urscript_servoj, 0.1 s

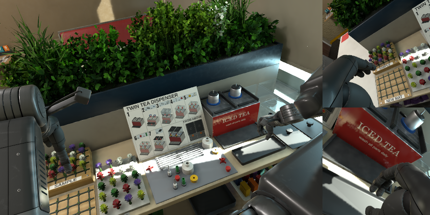R joints 63 81 -85 133 33 -69 84, 367 -336 921, 0 -1 -100, 95 -31 0, 24, tips 15 28 125, 24 67 126, 6 67 125, -10 40 66, -21 39 59. L joints 9 113 22 93 110 -81 12, 376 463 1314, 0 0 -100, -100 0 0, 96, tips 15 12 123, 21 -106 124, 4 -106 125, -13 -107 122, -28 -104 102. Torso joints 342. Base. Camera -88 405 1670, 74 -36 -56, -51 -85 -13
servoj([1.0989, 1.4108, -1.4848, 2.3205, 0.5815, -1.2057, 1.4601]) # right
rq_move(191) # right
set_thumb([0.015, 0.028, 0.125]) # right
set_index([0.024, 0.067, 0.126]) # right
set_middle([0.006, 0.067, 0.125]) # right
set_ring([-0.010, 0.040, 0.066]) # right
set_little([-0.021, 0.039, 0.059]) # right
servoj([0.1624, 1.9803, 0.3874, 1.6270, 1.9257, -1.4159, 0.2061]) # left
rq_move(0) # left
set_thumb([0.015, 0.012, 0.123]) # left
set_index([0.021, -0.106, 0.124]) # left
set_middle([0.004, -0.106, 0.125]) # left
set_ring([-0.013, -0.107, 0.122]) # left
set_little([-0.028, -0.104, 0.102]) # left
set_torso([0.342])
set_base([0.000, 0.000, 0.0000])

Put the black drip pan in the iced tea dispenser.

servoj([0.9865, 1.4244, -1.5515, 2.3466, 0.4042, -1.1074, 1.5133]) # right
rq_move(187) # right
set_thumb([0.015, 0.027, 0.125]) # right
set_base([0.000, 0.000, -0.0003])
